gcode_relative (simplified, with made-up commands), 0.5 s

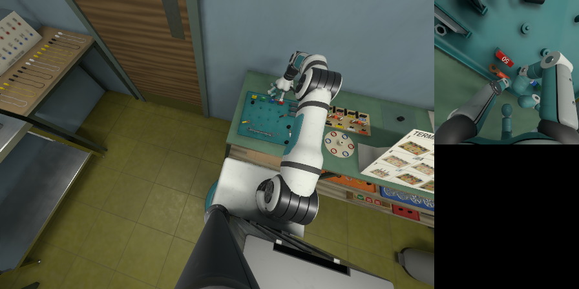R 727 3 29, -17 5 -98, 18 98 2, 21, tips 0 1 146, 25 -9 108, 16 22 108, -16 22 108, -26 -9 108. Base. Camera -3 203 818, 35 10 -93, 28 -96 0

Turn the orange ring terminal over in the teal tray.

G91 G1 X-12.4 Y-1.6 Z-0.7 A0.0 B0.0 C0.0 S20.7
M100 (thumb) 0.0 -1.3 1.1
